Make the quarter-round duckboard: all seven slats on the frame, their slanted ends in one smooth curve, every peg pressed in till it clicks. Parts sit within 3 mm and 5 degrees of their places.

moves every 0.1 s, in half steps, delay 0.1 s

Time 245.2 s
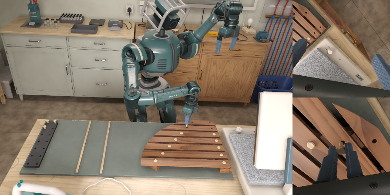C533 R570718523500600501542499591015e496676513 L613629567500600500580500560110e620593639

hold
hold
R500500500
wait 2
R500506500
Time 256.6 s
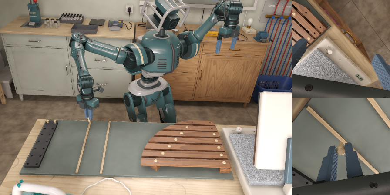C533 R441712515499600501588501453015e416633583 L613629567500600500580500560110e620593639

R613500502501468498500e501520447
R613500502500466500500e504530437
R611500501498466499500
R610500503501466498500
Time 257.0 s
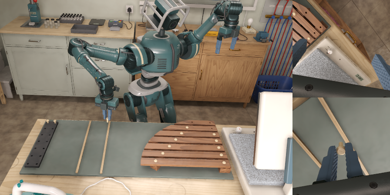C533 R465712516499600501597502476015e416637571 L613629567500600500580500560110e620593639

R612500504501466498500
R613502505500466500500
R613502505500468500500
R612500504500468500500
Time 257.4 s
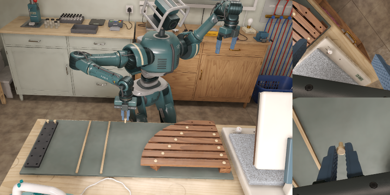C533 R489712517499600501600501500015e421647552 L613629567500600500580500560110e620593639

R612500504501466498500
R612500504500466497500e591578411
R613500505498466499500e603568418
R613500505498466499500e613558428
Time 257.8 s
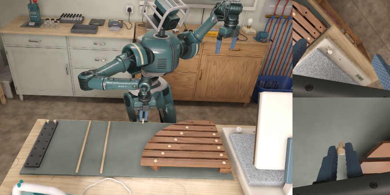C533 R513712517500600501597500524015e436664531 L613629567500600500580500560110e620593639

R612502507500466500500e618550441
R613502508500466500500e618536451
R613502508500466500500e612508458
R613500508500468497500e610488467
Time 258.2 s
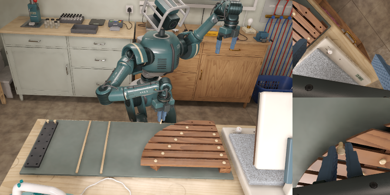C533 R537712519499600501588500548015e461675518 L613629567500600500580500560110e620593639

R612498507500468497500e605484476
R612500507500466497500e608492486
R612502507500466500500
R611504508500466500500
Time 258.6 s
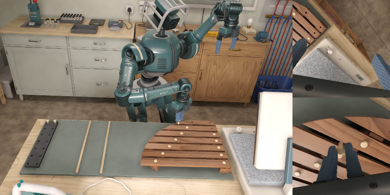C533 R561712520499600501574500568015e485672512 L613629567500600500580500560110e620593639

R611506508500466497500
R611508508500468497500
R612512507498468499500
R608516509498468499500
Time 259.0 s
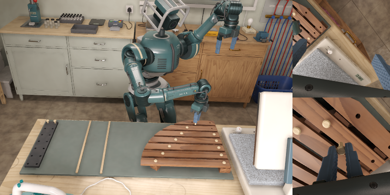C533 R584714522499600501555499584015e508672515 L613629567500600500580500560110e620593639

R592518506500472497500
R573516504500478497500
R549512503500486497500
R530508501501492498500
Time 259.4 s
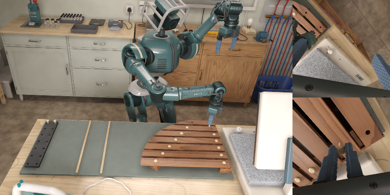C533 R602717524499600501538499592015e527671522 L613629567500600500580500560110e620593639

R516504500500496500500
R507502501500498500500
hold
hold
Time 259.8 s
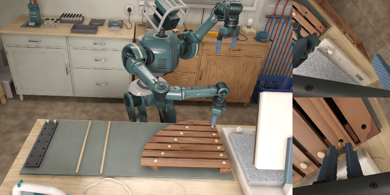C533 R605718524499600501535499594015e531670524 L613629567500600500580500560110e620593639

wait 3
R500506500
R500510500
R500514500
R500512500
